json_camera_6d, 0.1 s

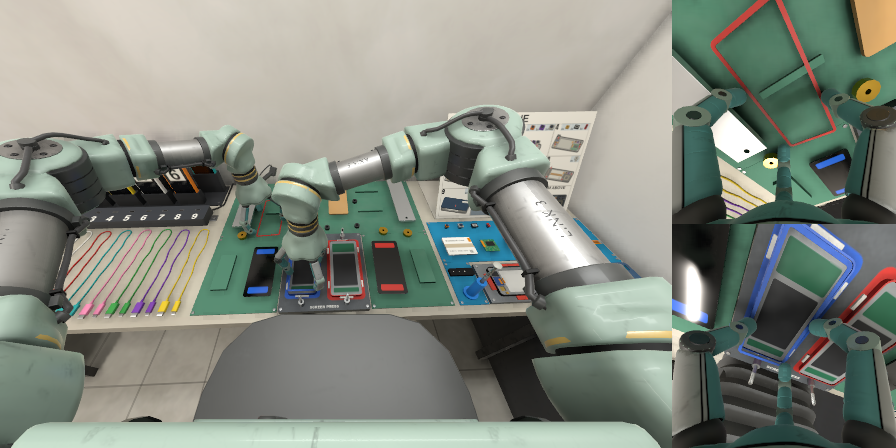R -68 113 543, -3 72 69, 100 2 1, 70, tips 0 -43 146, 35 21 146, -38 24 147. L -217 -17 685, 7 66 75, 100 -7 -4, 94, tips 0 55 146, 48 -27 147, -47 -28 146. Base. Head 0 48. Camera 517, 0 -67 -75
{"right": {"position": [-0.068, 0.113, 0.543], "rotation": [0.006, -0.690, 0.723, 1.000, 0.023, 0.014], "gripper": 0.070, "thumb": [0.000, -0.043, 0.146], "index": [0.035, 0.021, 0.146], "middle": [-0.038, 0.024, 0.147]}, "left": {"position": [-0.217, -0.017, 0.685], "rotation": [-0.024, -0.746, 0.666, 0.997, -0.066, -0.037], "gripper": 0.094, "thumb": [0.000, 0.055, 0.146], "index": [0.048, -0.027, 0.147], "middle": [-0.047, -0.028, 0.146]}, "base": [0.000, 0.000, 0.000], "head": [-0.001, 0.837]}

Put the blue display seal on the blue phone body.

{"right": {"position": [-0.068, 0.113, 0.544], "rotation": [0.005, -0.691, 0.723, 1.000, 0.022, 0.014], "gripper": 0.055, "thumb": [0.000, -0.040, 0.147], "index": [0.035, 0.020, 0.146], "middle": [-0.036, 0.021, 0.146]}, "left": {"position": [-0.217, -0.017, 0.686], "rotation": [-0.025, -0.744, 0.668, 0.997, -0.067, -0.038], "gripper": 0.093, "thumb": [0.000, 0.055, 0.146], "index": [0.047, -0.027, 0.147], "middle": [-0.048, -0.028, 0.147]}, "base": [0.000, 0.000, 0.000], "head": [0.000, 0.837]}
